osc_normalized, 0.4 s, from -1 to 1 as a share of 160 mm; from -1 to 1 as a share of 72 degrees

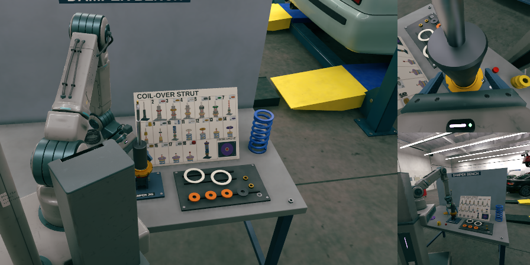R 231 -311 106, -63 -31 -71, -44 90 0, 101. Base. Camera -647 177 1053, 60 -51 -62, -61 -79 6

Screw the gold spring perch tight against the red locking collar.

[0.000, 0.004, 0.004, 0.000, 0.000, 0.354, -0.84, 0.000, 0.000, 0.000]
